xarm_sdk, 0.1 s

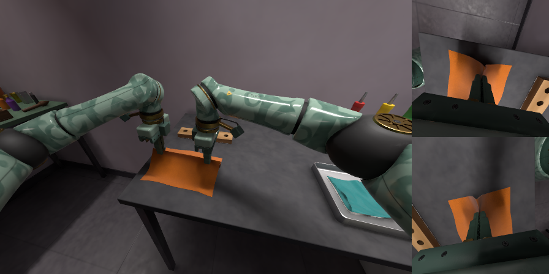R 554 78 916, 0 0 -100, -100 7 0, 2. L 568 252 915, 0 0 -100, 100 -7 0, 2. Base. Camera 226 18 1233, 81 16 -57, 20 -98 0
right.set_servo_cartesian([554.2, 77.5, 915.5, 179.9, 0.1, -93.9])
right.set_gripper_position(16)
left.set_servo_cartesian([567.6, 251.7, 915.3, 179.7, 0.1, 86.3])
left.set_gripper_position(18)
base.move(0.0, 0.0, 0.0)

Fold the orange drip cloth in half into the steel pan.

right.set_servo_cartesian([554.2, 76.5, 938.8, 179.9, 0.0, -93.9])
right.set_gripper_position(0)
left.set_servo_cartesian([567.3, 251.7, 938.6, 179.8, 0.1, 86.3])
left.set_gripper_position(34)
